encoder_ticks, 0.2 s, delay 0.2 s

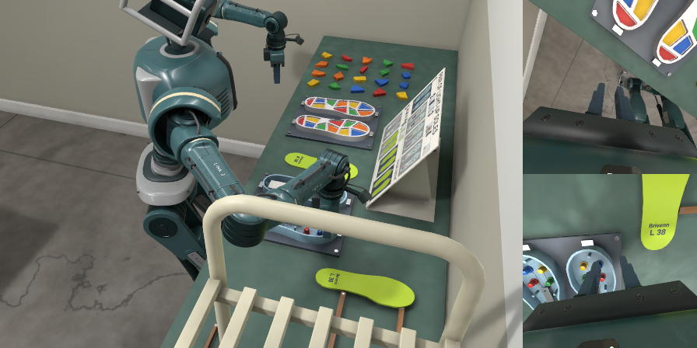R joints 79 69 -91 117 80 -84 61, 388 -309 914, -1 -5 -100, -20 -98 5, 35. L joints 94 93 -96 129 88 -88 36, 308 380 973, 1 0 -100, 0 -100 0, 20. Torso joints 415. Base. Camera 191 -1176 1850, 2 76 -65, 100 -5 -2
2951,2828,1013,3379,2958,1088,2742,35,3115,3109,960,3517,3055,1042,2454,20,415,0,0,2048

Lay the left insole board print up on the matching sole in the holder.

2920,2921,1016,3298,2929,1096,2664,81,3115,3109,960,3517,3054,1043,2454,20,415,0,0,2048
